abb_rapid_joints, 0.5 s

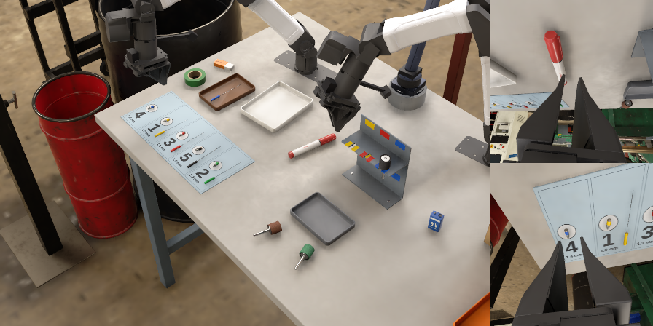R joints -28 38 61 74 86 -18, 433 -498 89, 14 0 -99, 17 99 2, 22. L joints 63 14 102 40 107 25, 269 -33 72, 44 -21 -87, 54 84 7, 16. Camera 1280 662 1175, -49 -50 -71, -68 74 -5
T_ROB_R: MoveAbsJ [-27.7,37.7,60.8,74.3,86.2,-17.6], vmax, fine, tool0;
T_ROB_R: g_MoveTo 21.9;
T_ROB_L: MoveAbsJ [62.6,13.6,102.2,40.0,107.2,25.2], vmax, fine, tool0;
T_ROB_L: g_MoveTo 16.0;

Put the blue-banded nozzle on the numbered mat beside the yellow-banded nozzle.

Stop;
